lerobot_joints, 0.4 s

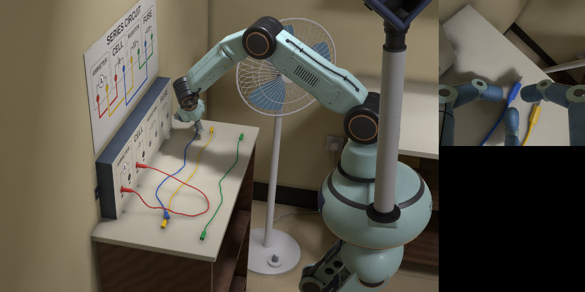R joints 12 49 83 125 -43 18, 567 -278 41, 5 -61 -79, -98 -18 7, 24, tips 0 -20 132, 17 10 133, -17 10 133. Torso joints 296. Base. Camera 86 1525 1122, 18 -82 -54, -97 -22 2
{"j1.pos": 12.3, "j2.pos": 49.1, "j3.pos": 83.3, "j4.pos": 124.9, "j5.pos": -43.5, "j6.pos": 18.0, "grip.pos": 17, "thumb_x.pos": 0.0, "thumb_y.pos": -20.1, "thumb_z.pos": 132.4, "index_x.pos": 17.2, "index_y.pos": 10.2, "index_z.pos": 132.9, "middle_x.pos": -17.3, "middle_y.pos": 10.0, "middle_z.pos": 132.5, "t1.pos": 295.6, "forward.pos": 0.0, "left.pos": 0.0, "turn_left.pos": 0.0}

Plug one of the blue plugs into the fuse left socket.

{"j1.pos": 12.2, "j2.pos": 49.7, "j3.pos": 82.3, "j4.pos": 125.2, "j5.pos": -43.8, "j6.pos": -0.9, "grip.pos": 17, "thumb_x.pos": 0.0, "thumb_y.pos": -20.1, "thumb_z.pos": 132.4, "index_x.pos": 17.1, "index_y.pos": 10.2, "index_z.pos": 133.0, "middle_x.pos": -17.4, "middle_y.pos": 10.1, "middle_z.pos": 132.5, "t1.pos": 295.6, "forward.pos": -0.1, "left.pos": -0.1, "turn_left.pos": 0.0}
